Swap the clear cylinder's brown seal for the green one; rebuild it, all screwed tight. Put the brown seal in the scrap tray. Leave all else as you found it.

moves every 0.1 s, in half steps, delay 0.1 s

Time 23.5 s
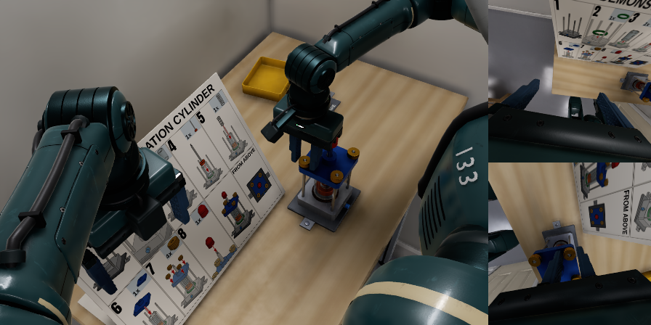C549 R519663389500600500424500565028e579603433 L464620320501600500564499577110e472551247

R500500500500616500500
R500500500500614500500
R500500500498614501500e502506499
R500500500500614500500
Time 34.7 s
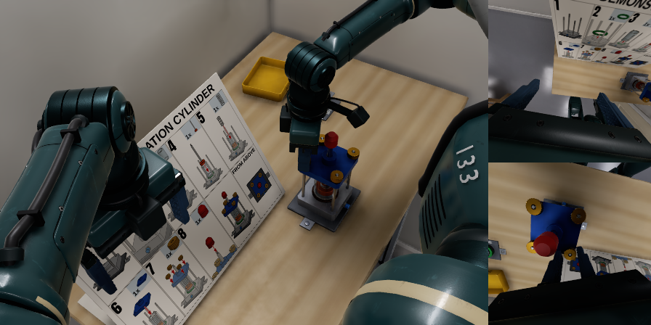C549 R518663389500600500471500404028e578598433 L464620320501600500564499577110e472550247

R502500499500616500500e500502500
R500500500500616500500
R500500500500614500500
R500500500500614500500
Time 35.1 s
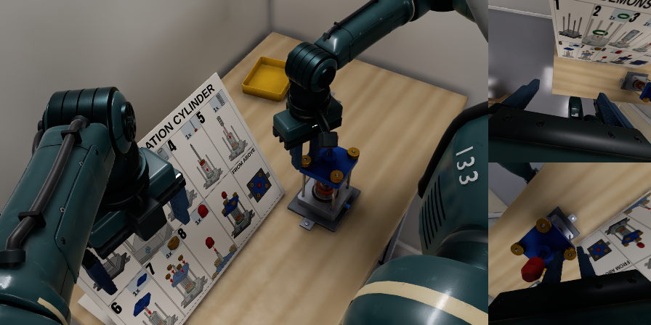C549 R519663389500600500404500472028e579600433 L464620320501600500564499577110e472551247

R500500500500616500500
R500500500500616500500
R500502500500614500500e502508499
R500502500500614500500
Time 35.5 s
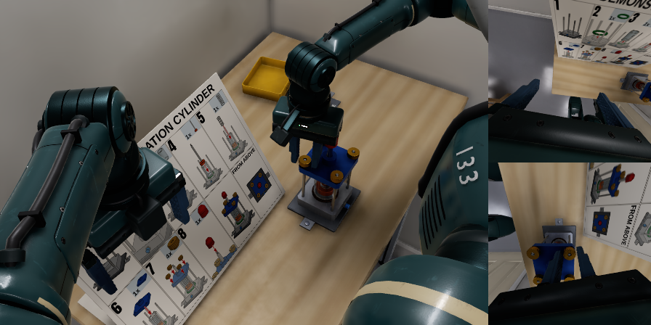C549 R519663389500600500417500556028e579603433 L464620320501600500564499577110e472551247

R500500500500616500500
R500500500498616501500
R500500500498614501500e502508499
R500500500500614500500
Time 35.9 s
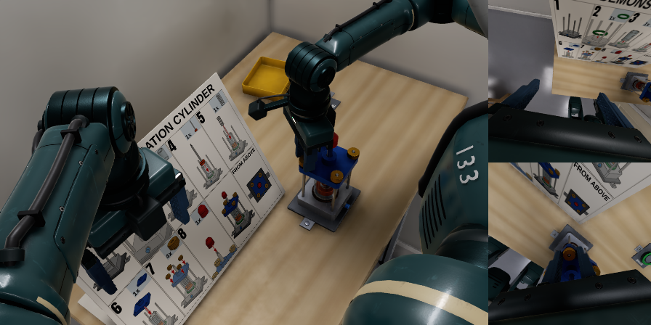C549 R519663389500600500480501598028e580605433 L464620320501600500564499577110e472551247

R500500500500614500500
R500500500500614500500
R500500500500616500500e501512498
R500500500498616501500
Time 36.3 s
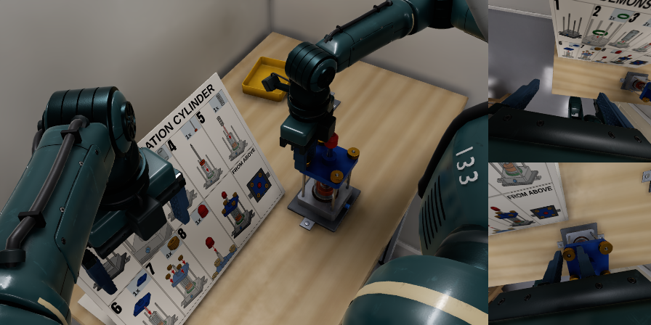C549 R519663389500600500571500571028e580608432 L464620320501600500564499577110e472551247

R500500500498614501500
R500500500500614500500e501512498
R500500500500616500500
R500500500500616500500
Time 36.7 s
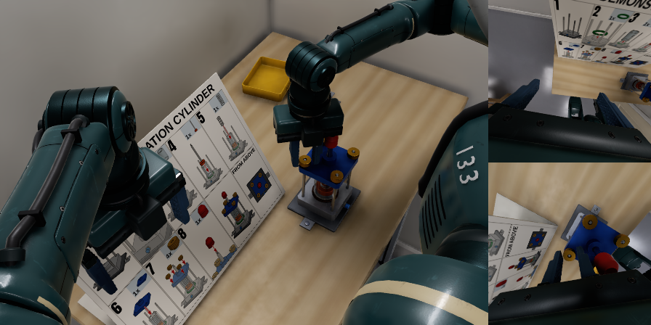C549 R519663389500600500600500502028e580610432 L464620320501600500564499577110e472551247

R500500500500606500500e501512498
R500500500500566500500
hold
hold
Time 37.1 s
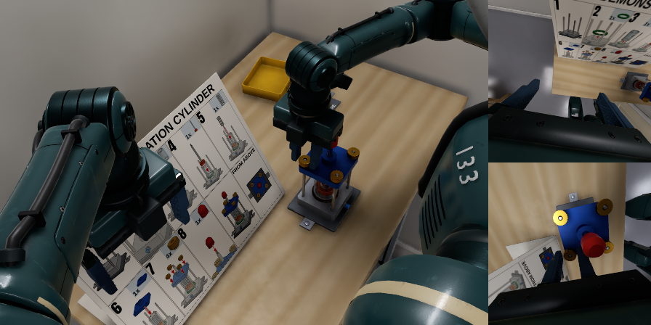C549 R519663389500600500582500443028e581613431 L464620320501600500564499577110e472551247

hold
R500500500500452500472
R500500500500402500500
R500500500500386500500e497478505
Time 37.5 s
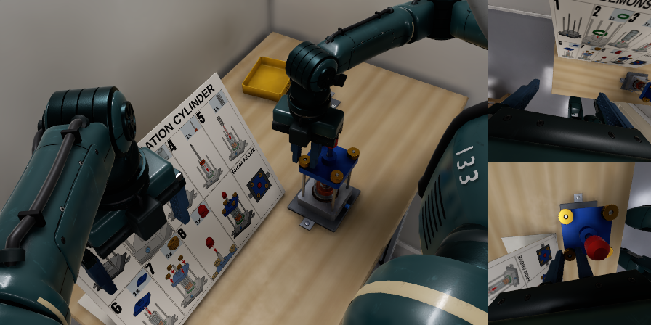C549 R519663389500600500597500476022e581612432 L464620320501600500564499577110e472551247

R500500500500386500500
R500500500500386500500
R500500500500384500500
R500500500501384502500
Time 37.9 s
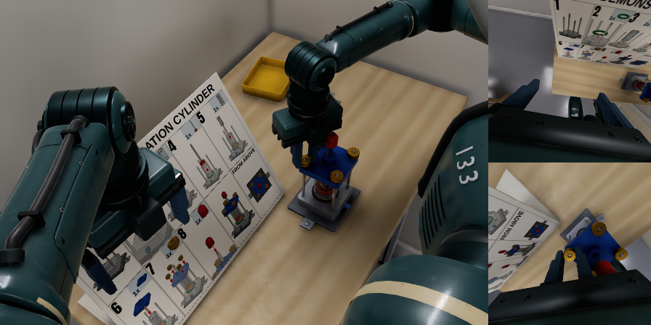C549 R518663389500600499581500559022e580608432 L464620320501600500564499577110e472551247

R502500499501384502500e499482502
R502500499500386500500
R502500501502386499500
R502500501502384499500
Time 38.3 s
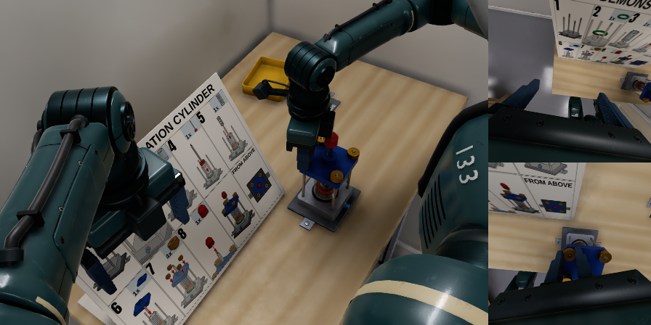C549 R518663389500600499506501600022e580605433 L463620320501600500564499577110e472551247

R502500501502384499500
R502500501502386499500e496486501
R502500501502386499500
R502500501502386499500
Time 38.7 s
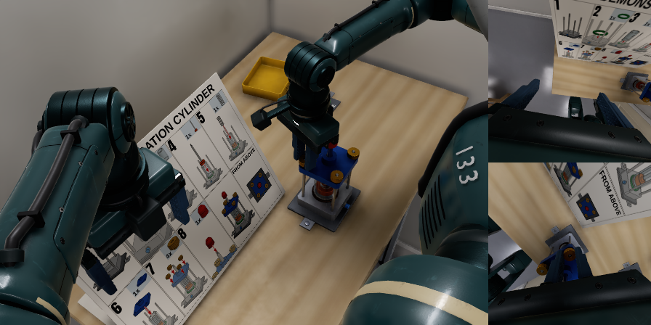C549 R518663389500600499435501576022e579604433 L464620320501600500564499577110e472551247

R501500504502384499500e499484502
R501500504502384501500
R501500504502386501500
R501500504502386501500
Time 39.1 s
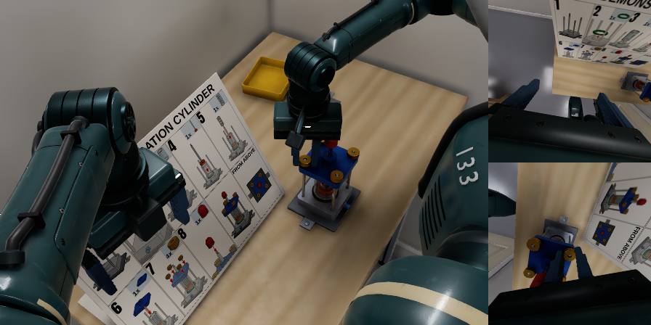C549 R519663389501600499400501497022e579601433 L464620320501600500564499577110e472551247

R501500504502384501500e498484501
R499500502502384501500
R499500502502386501500
R499500502501386502500
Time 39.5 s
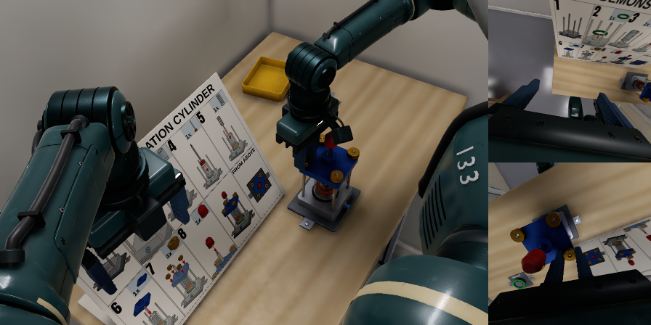C549 R519663389500600500438500421022e578598433 L464620320501600500564499577110e472551247

R499500502500384500500
R499500502502384499500e498488501
R499500502501394502500
R498500501500434500500
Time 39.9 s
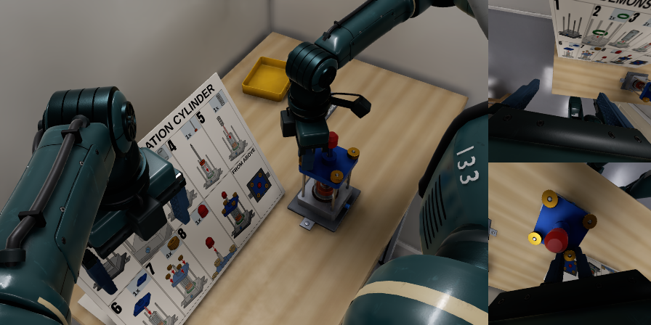C549 R519663389500600500521500402022e578597434 L464620320501600500564499577110e472551247

hold
hold
R498500501501500502500
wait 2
R498500501500550500515
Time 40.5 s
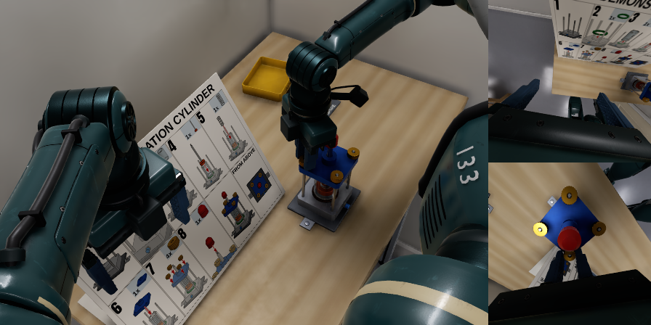C549 R519663389500600500539500408022e578596434 L464620320501600500564499577110e472551247

R498500501500598500506
R498500501501614502500e500502500
R500500500500616500500
R502500499500616500500
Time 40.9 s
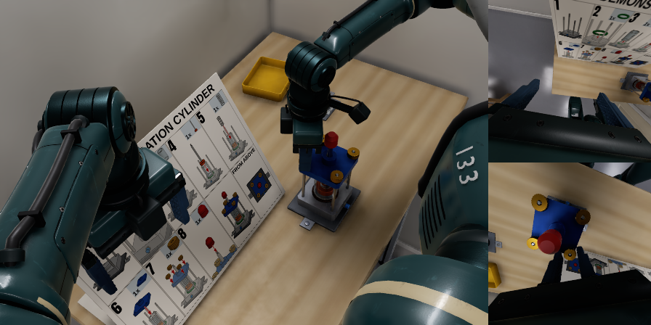C549 R518663389500600500482500402028e578597434 L464620320501600500564499577110e472551247

R500500500500614500500
R500502500500614500500
R500500500500616500500e502508499
R500500500498616501500
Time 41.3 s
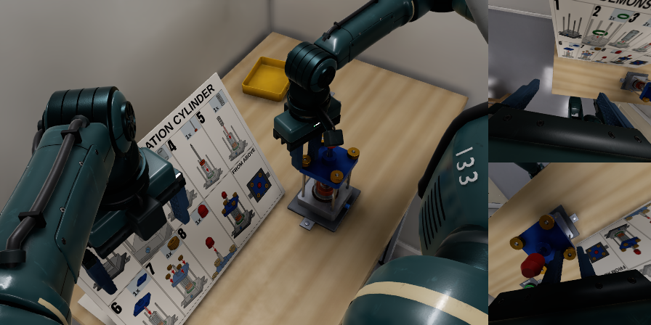C549 R519663389500600500413500451028e578600433 L464620320501600500564499577110e472551247

R500500500498614501500
R502500499500614500500e500504500
R500500500500614500500
R500500500500614500500
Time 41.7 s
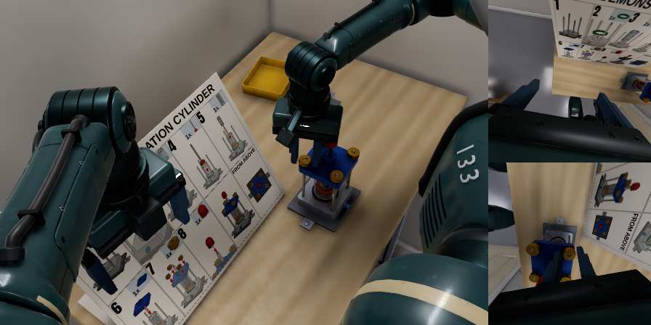C549 R519663389500600500411500546028e579602433 L464620320501600500564499577110e472551247

R500500500500616500500
R500500500500616500500
R500500500498614501500e502506499
R500500500498614501500
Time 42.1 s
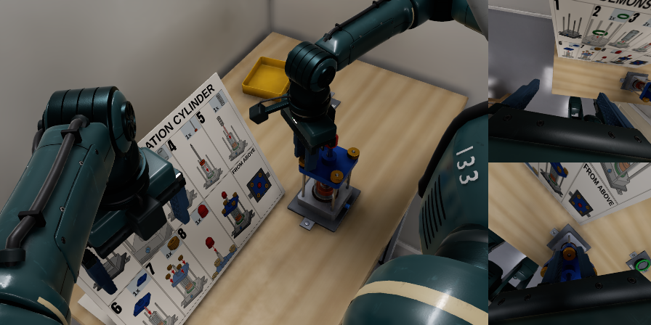C549 R519663389500600500469500595028e579604433 L464620320501600500564499577110e472551247

R500500500500616500500
R500502500500616500500
R500500500498614501500
R500500500498614501500
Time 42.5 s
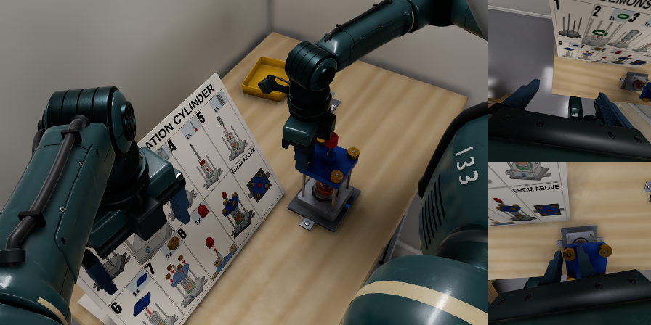C549 R519663389500600500562500578028e580608433 L464620320501600500564499577110e472551247

R500500500500616500500e502506499
R500500500500616500500
R500500500500614500500
R500500500500614500500
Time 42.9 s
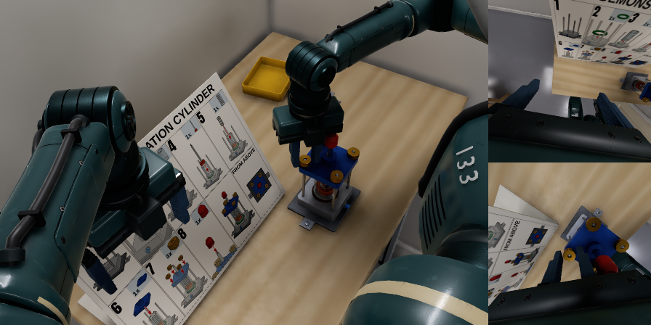C549 R519663389500600500599500512028e580609432 L464620320501600500564499577110e472551247

R500500500500608500500
R500500500500566500500
R500500500500522500500
hold
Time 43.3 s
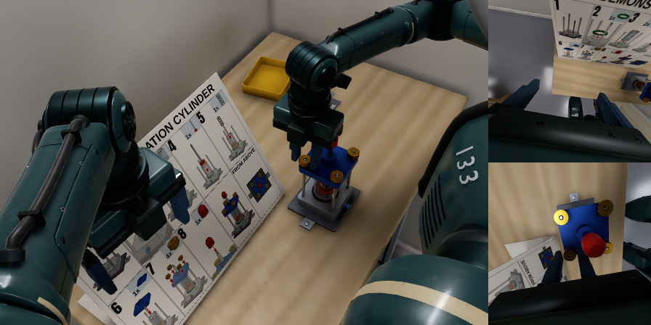C549 R519663389500600500583500444028e580613431 L464620320501600500564499577110e472551247

hold
R500500500500450500472
R500500500500402500500e502484506
R500500500500386500500
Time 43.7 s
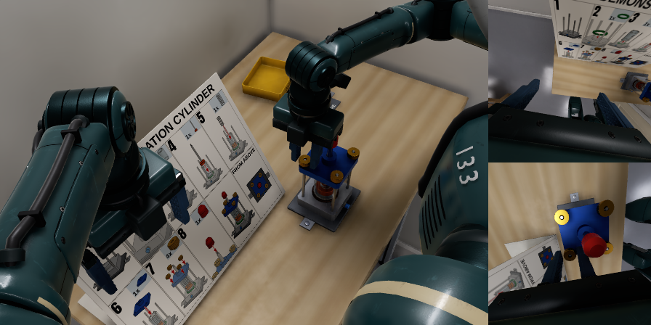C549 R519663389500600500590500456025e580613431 L464620320501600500564499577110e472551247

R500500500500386500500
R500498500500384500500e499482504
R500498500500384500500
R502496499500386500500
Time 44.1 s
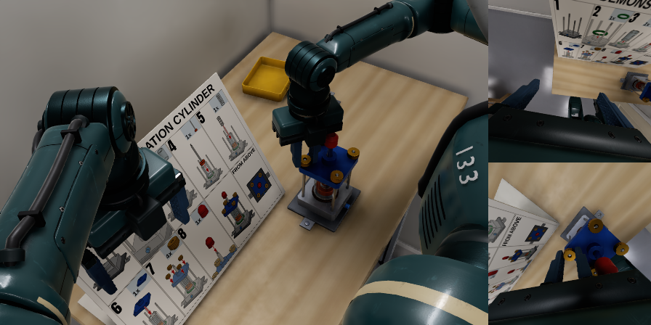C549 R518663389500600500591500540022e580609432 L464620320501600500564499577110e472551247

R502494499500386500500e499480504
R502494499500384500500
R502492501500384500500
R502492501502384499500
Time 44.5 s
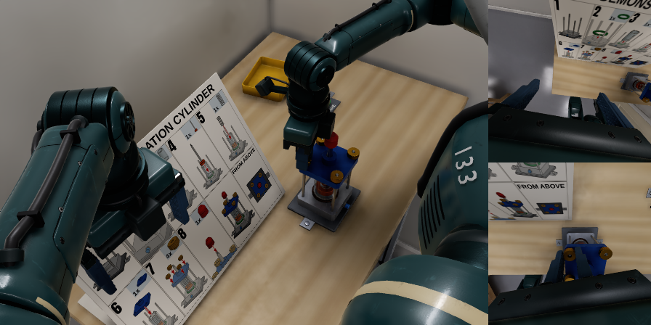C549 R518663389500600499516501599022e579605433 L463620320501600500564499577110e472551247

R502492501502386501500
R502492501500386500500e499480502
R502492501502384499500e499476504
R502492501502384499500
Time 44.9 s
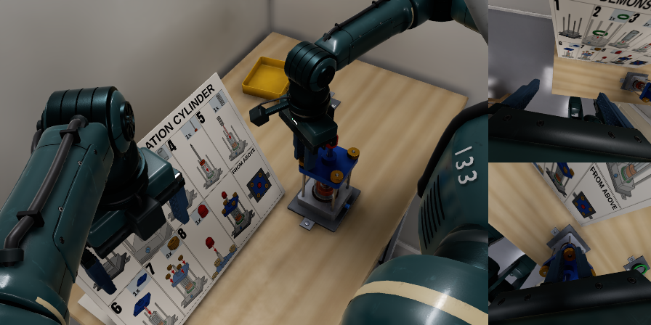C549 R518663389500600499443501582022e579603433 L463620320501600500564499577110e472551247

R501492504502386499500
R501492504502386499500
R501492504502386499500
R501492504502384501500e498482501
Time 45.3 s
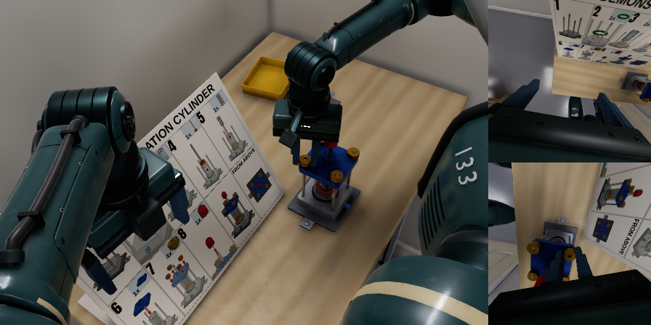C549 R519663389501600499400501509022e579601433 L463620320501600500564499577110e472551247

R501492504502384501500e498482501
R501496502502386499500e498488501
R499500502502386499500
R499500502500386500500
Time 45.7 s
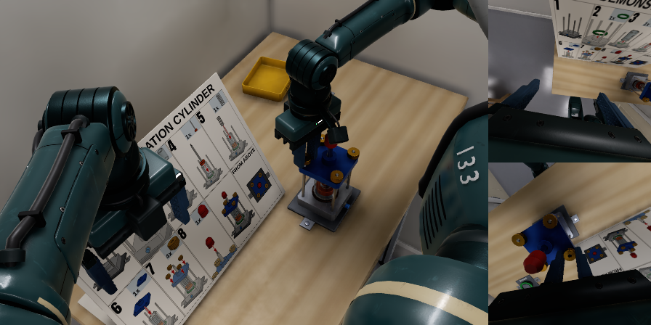C549 R519662389500600500430500428022e579598433 L464620320501600500564499577110e472551247

R501500502500386500500
R500500500500384500500e501486502
R498500501500392500500
R498498501500434500500
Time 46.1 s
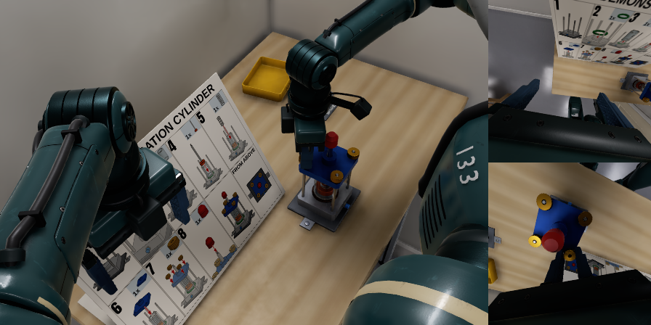C549 R519662389500600500511500401022e579597434 L464620320501600500564499577110e472551247

R500498500501478502500
hold
hold
R500482500500548500500
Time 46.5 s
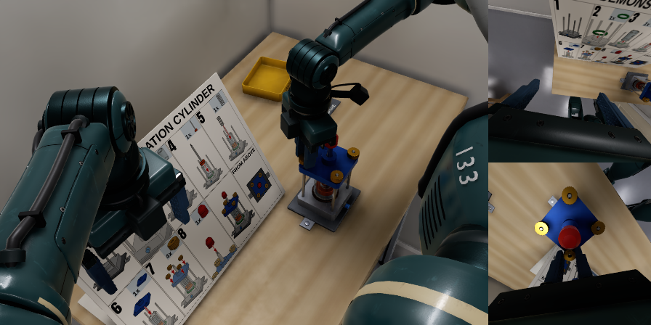C549 R519661389499600500539500408022e579596434 L464620320501600500564499577110e472551247

R501466502500594500500
R502474506500610500500
R508490516498610501500e514494505
R526498545498610501500
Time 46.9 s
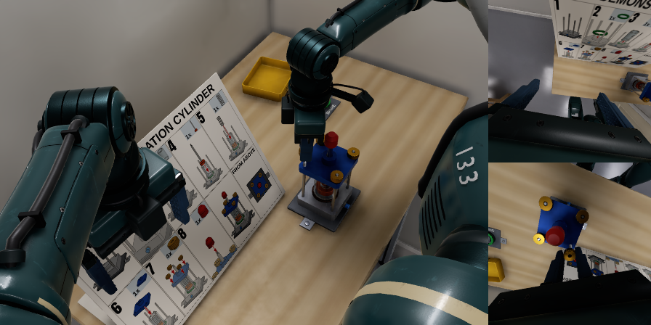C549 R519657390499600501484500401022e579595434 L464620320501600500564499577110e472551247

R548500572499610498500
R574504584499610498500
R596514580500610500500
R611550560500612500500e631510503
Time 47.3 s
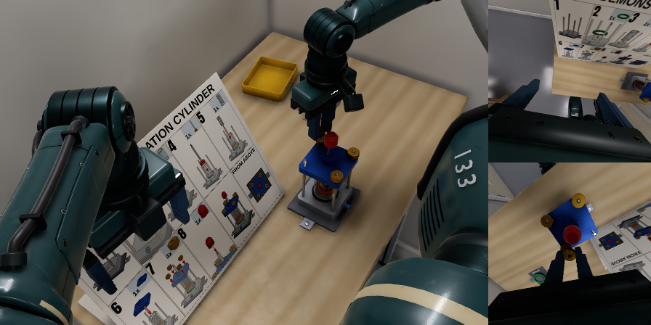C549 R532657406500600500410500456022e603596439 L464620320501600500564499577110e472552247

R617590537500612500500
R607608515500610500500
R591608499500610500500
R555600496500610500500
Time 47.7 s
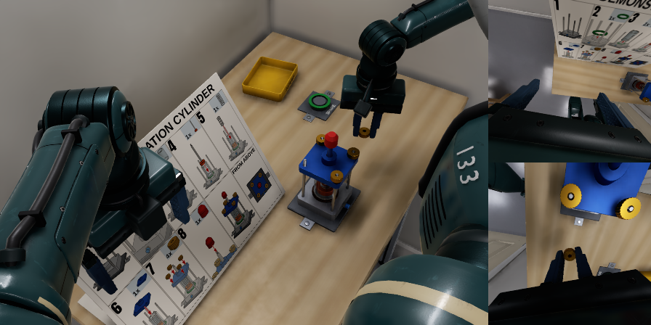C549 R554674413500600500404500529022e622600437 L464620320501600500564499577110e472551247

R524590498500610500500
R506568498498610501500
R500544500498604501500e491520498
R498522501500564500500
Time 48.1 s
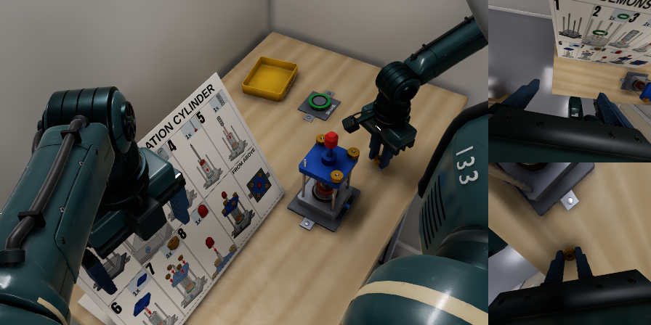C549 R562693412500600500458500591022e626608434 L463620320501600500564499577110e472551247

R500506500500522500500
hold
hold
R500502500500500500515
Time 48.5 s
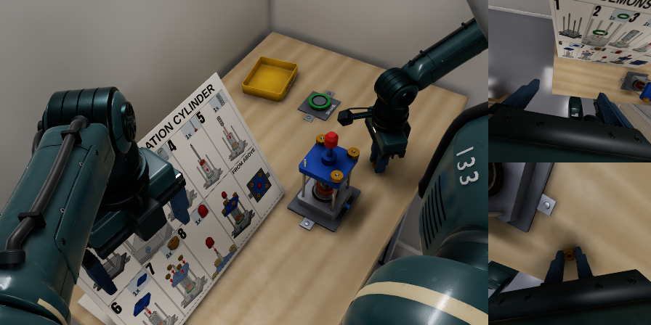C549 R561696412500600500486500599022e626609434 L464620320501600500564499577110e472551247

R500496500500496500505
R500474500500482500500
R500444500500470500500
R500418500500464500500
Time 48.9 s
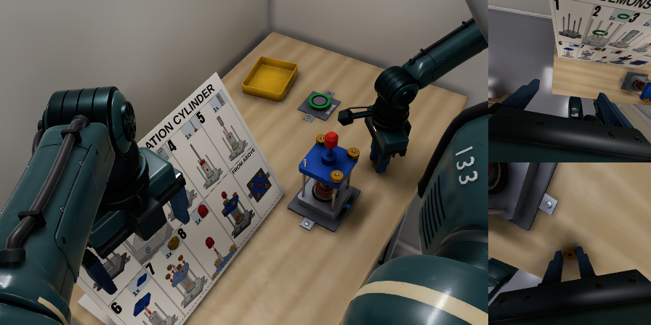C549 R561693412500600500481501598027e626608434 L464620320501600500564499577110e472551247

R499400496500462500500
R484392488502462499500
R467392476499462498500
R439394456499462498500e423472522
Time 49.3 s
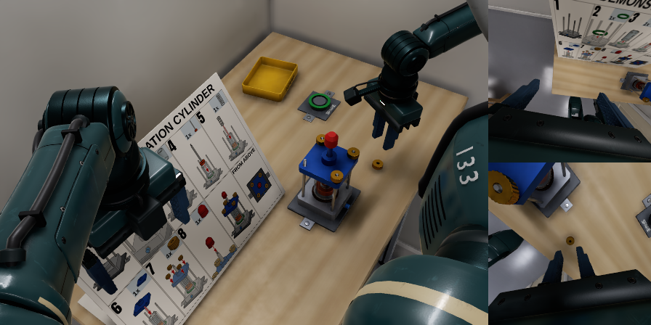C549 R560673411500600500454500589027e629601435 L464620320501600500564499577110e472551247

R415392437500462500500
R403392428500462500500
R400402427499462498500
R408440433499464498500
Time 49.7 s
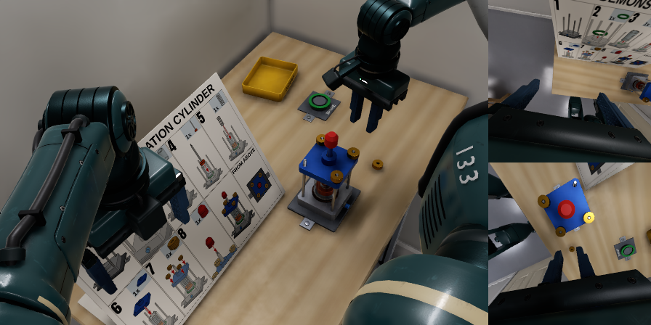C549 R540646397500600500428500570027e598592438 L464620320501600500564499577110e472551247

R423480442500464500500
R449500464500468500500
R473502482501472502500
R490502494499484502500
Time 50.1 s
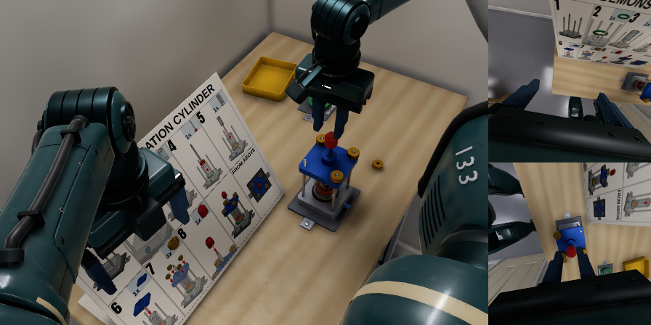C549 R527641387501600501414501551027e583591435 L463620320501600500564499577110e472551247

R498506499
R500532500e502508499
R500562500
R500582500
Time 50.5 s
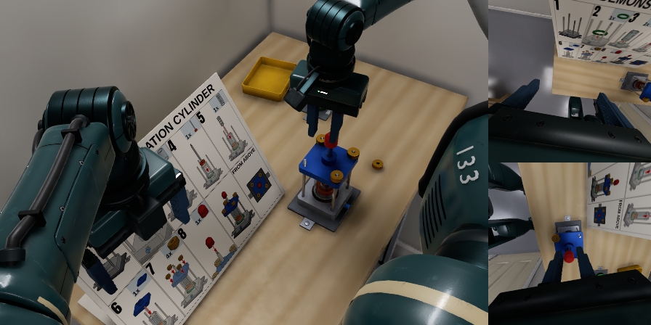C549 R525644386500600500411500545027e582593435 L464620320501600500564499577110e472550247

R498586501
R498568501
R500546500
R500522500
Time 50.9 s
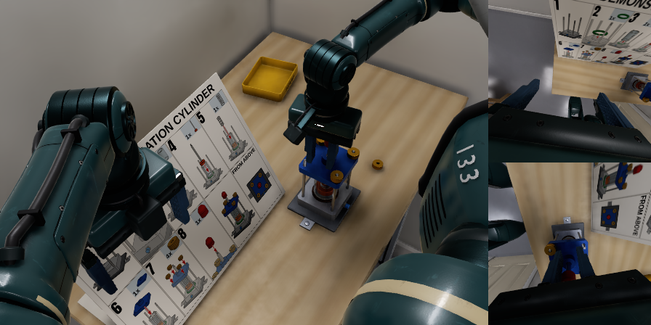C549 R525662386500600500411500545027e582602434 L464620320501600500564499577110e472550247

hold
R500500500
hold
R500500500500500500518
hold
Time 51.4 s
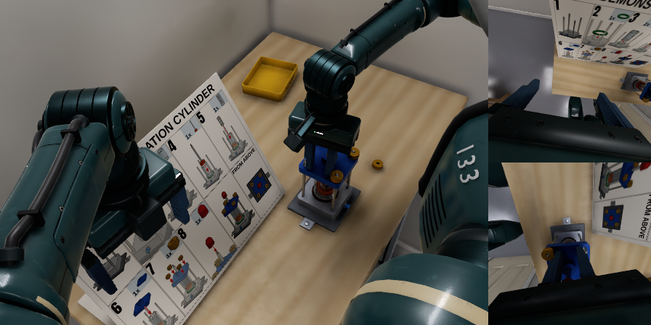C549 R525664386500600500411500545027e582603434 L464620320501600500564499577110e472550247

R502500499500502500500
hold
R500500500500504500500
R502500491500506500500
R504500482500508500500
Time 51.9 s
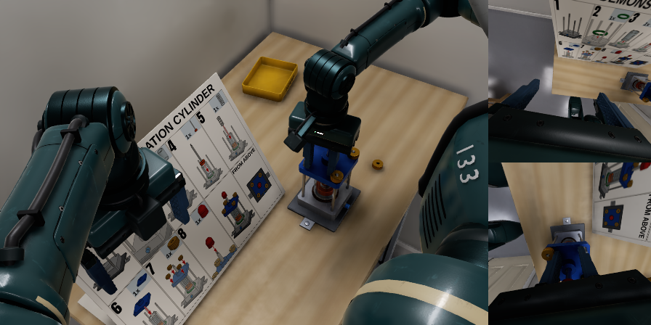C549 R525664386500600500411500545033e582603434 L464620320501600500564499577110e472550247

R501500473500514500500
R498500468500518500500
R498500468498520501500
R498500468496522501500
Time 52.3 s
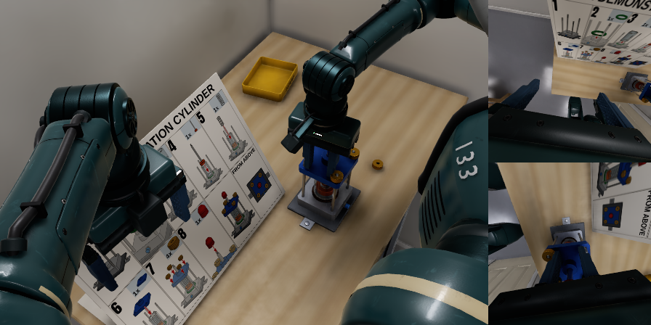C549 R525664385501600502414500550033e581603434 L464620321501600500564500577110e472550247

R498500469496520501500
R499500473497516503500
R499500480497514503500
R501500487497512503500
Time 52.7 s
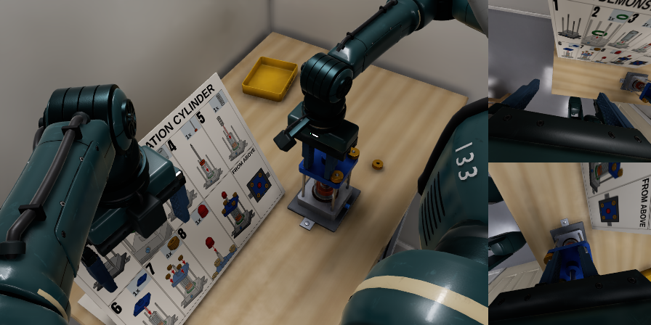C549 R525664385502600502423500563033e580604433 L463620320501600500564499577110e472550247

R501500489
R501500489497502503500
hold
hold
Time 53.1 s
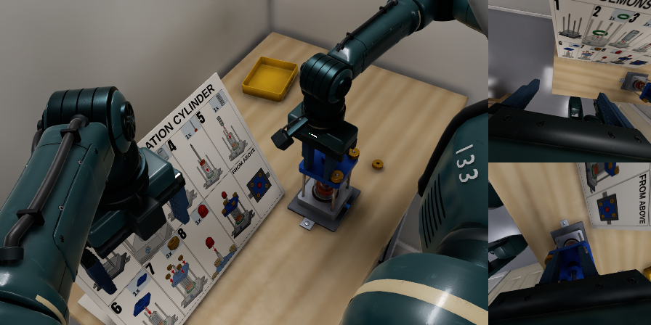C549 R524664384501600501424500565033e580604433 L463620320501600500564499577110e472550247

R501498496497500503493
R498496501497498503500
R498490501
R498482501
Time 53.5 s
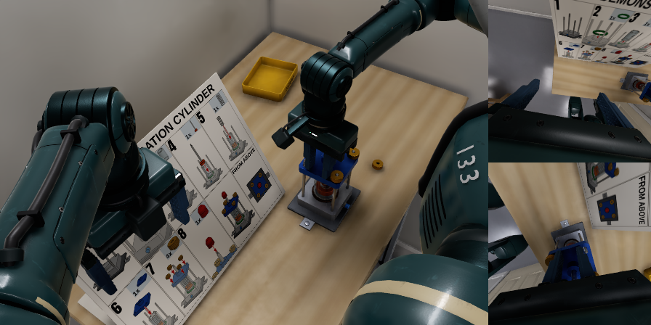C549 R524663384501600500424500565026e580604433 L464620320501600500564499577110e472550247

R500474500
R500472500e499480502
R500482500
hold
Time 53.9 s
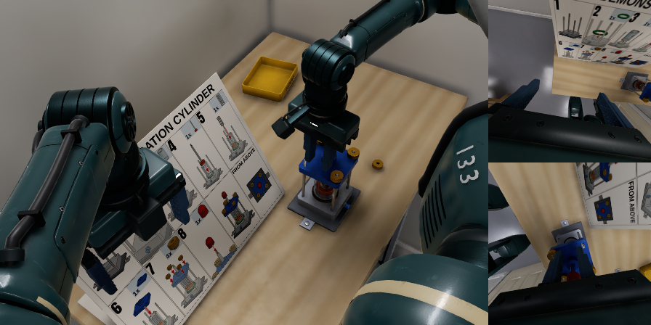C549 R524658384500600500424500565026e581600434 L464620320501600500564499577110e472551247

hold
hold
R510500483500524500505
R522500467500550500500
R535500474500558500500
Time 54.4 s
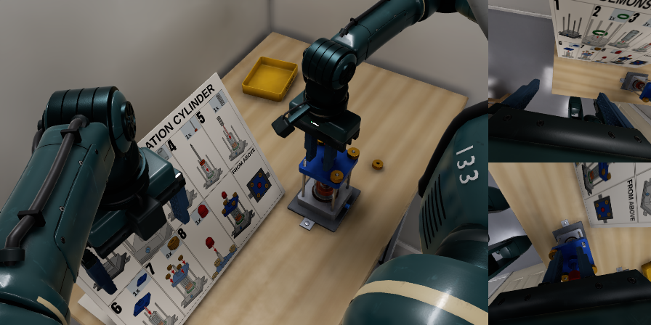C549 R526658382500600500433500574031e580601434 L464620320501600500564499577110e472551247

R541502491500556500500
R529502501500556500500
R509500502500558500500
R500502500499558498500
